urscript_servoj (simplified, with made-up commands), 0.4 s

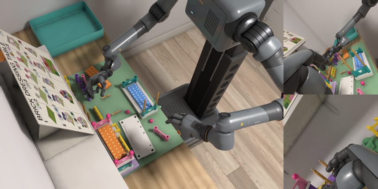R joints 11 14 -14 73 129 -24 -25, 629 -49 161, 32 95 -1, 95 -32 0, 28, tips 16 24 124, 26 69 125, 6 69 124, -13 40 66. L joints -27 58 18 123 111 -66 -65, 392 309 256, 14 -31 -94, -37 87 -34, 96, tips 17 13 122, 29 -106 123, 6 -107 125, -18 -107 121. Torso joints 778. Base. Camera 860 647 1415, -29 -41 -86, -87 49 6
right: servoj([0.1906, 0.2374, -0.2451, 1.2680, 2.2473, -0.4149, -0.4373])
right: rq_move(180)
right: set_thumb([0.016, 0.024, 0.124])
right: set_index([0.026, 0.069, 0.125])
right: set_middle([0.006, 0.069, 0.124])
right: set_ring([-0.013, 0.040, 0.066])
left: servoj([-0.4651, 1.0099, 0.3160, 2.1424, 1.9379, -1.1433, -1.1264])
left: rq_move(0)
left: set_thumb([0.017, 0.013, 0.122])
left: set_index([0.029, -0.106, 0.123])
left: set_middle([0.006, -0.107, 0.125])
left: set_ring([-0.018, -0.107, 0.121])
set_torso([0.778])
set_base([0.000, 0.000, 0.0000])

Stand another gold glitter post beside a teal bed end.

right: servoj([0.3035, 0.0937, -0.0586, 1.0537, 2.2190, -0.4214, -0.5786])
right: set_index([0.025, 0.069, 0.125])
right: set_ring([-0.013, 0.040, 0.067])
left: servoj([-0.4666, 1.0096, 0.3171, 2.1435, 1.9384, -1.1435, -1.1268])
